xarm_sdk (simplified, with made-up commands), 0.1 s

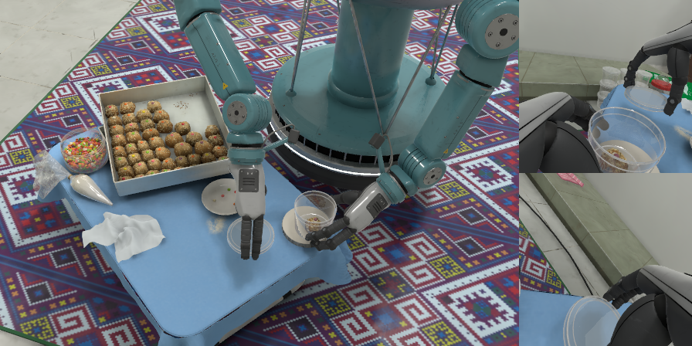R 521 -128 71, 3 0 -100, 97 25 3, 83, tips 15 -1 125, 21 97 126, 4 97 125. L 434 -18 40, -2 -79 -62, -100 3 0, 79, tips 15 0 124, 22 -94 125, 4 -94 125. Camera 1102 39 851, -67 -18 -72, -28 96 2
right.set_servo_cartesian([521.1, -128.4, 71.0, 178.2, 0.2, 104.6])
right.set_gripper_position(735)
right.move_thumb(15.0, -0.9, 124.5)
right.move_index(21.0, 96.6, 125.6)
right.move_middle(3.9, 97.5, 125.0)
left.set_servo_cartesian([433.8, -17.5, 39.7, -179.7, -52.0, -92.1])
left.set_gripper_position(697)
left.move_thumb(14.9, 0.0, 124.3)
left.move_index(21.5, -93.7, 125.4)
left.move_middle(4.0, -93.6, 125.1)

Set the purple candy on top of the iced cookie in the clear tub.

right.set_servo_cartesian([508.1, -114.0, 100.0, 178.6, -0.1, 99.6])
right.set_gripper_position(605)
right.move_thumb(15.0, 5.4, 125.3)
right.move_index(20.8, 92.3, 126.3)
right.move_middle(4.0, 95.7, 125.1)
left.set_servo_cartesian([434.1, -17.5, 39.8, -179.7, -52.0, -92.2])
left.set_gripper_position(701)
left.move_thumb(14.9, 0.3, 124.3)
left.move_index(21.5, -93.9, 125.3)
left.move_middle(4.0, -93.2, 125.1)
